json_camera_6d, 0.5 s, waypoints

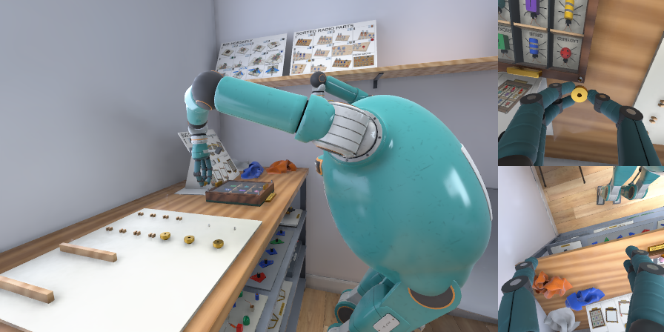R 324 -165 1173, 3 98 17, -52 17 -84, 126, tips 0 -75 146, 12 74 147, -12 74 147. L -174 59 947, 7 98 18, -24 19 -95, 16, tips 0 17 145, 12 -17 147, -12 -16 146. Base. Camera 299, -3 -98 -17
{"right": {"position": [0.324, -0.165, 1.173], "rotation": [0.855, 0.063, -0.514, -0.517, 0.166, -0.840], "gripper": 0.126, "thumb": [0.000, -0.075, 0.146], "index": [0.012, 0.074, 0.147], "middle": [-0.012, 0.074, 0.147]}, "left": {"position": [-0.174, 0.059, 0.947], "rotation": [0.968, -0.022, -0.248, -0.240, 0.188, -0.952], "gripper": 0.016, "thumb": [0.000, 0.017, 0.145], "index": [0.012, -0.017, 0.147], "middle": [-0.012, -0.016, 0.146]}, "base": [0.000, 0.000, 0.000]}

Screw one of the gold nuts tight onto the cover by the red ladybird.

{"right": {"position": [0.324, -0.165, 1.173], "rotation": [0.855, 0.064, -0.514, -0.517, 0.165, -0.840], "gripper": 0.126, "thumb": [0.000, -0.075, 0.146], "index": [0.012, 0.074, 0.147], "middle": [-0.012, 0.074, 0.147]}, "left": {"position": [-0.168, 0.061, 0.945], "rotation": [0.968, -0.019, -0.252, -0.244, 0.190, -0.951], "gripper": 0.001, "thumb": [0.000, 0.003, 0.139], "index": [0.012, -0.005, 0.142], "middle": [-0.012, -0.006, 0.142]}, "base": [0.000, 0.000, 0.000]}
